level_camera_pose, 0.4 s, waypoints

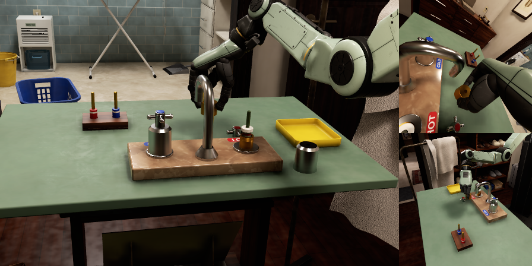R 39 370 1083, 0 100 -1, -96 1 29, 20, tips 19 28 148, 20 80 150, 8 54 76, -13 51 67. Base. Camera 1278, 2 39 92, 100 -4 0
R510593521500600499404501529020t500500500i500500500m500500500r500500500 B500500500

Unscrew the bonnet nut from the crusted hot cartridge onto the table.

R509609522500600500405500530005t503527493i504472491
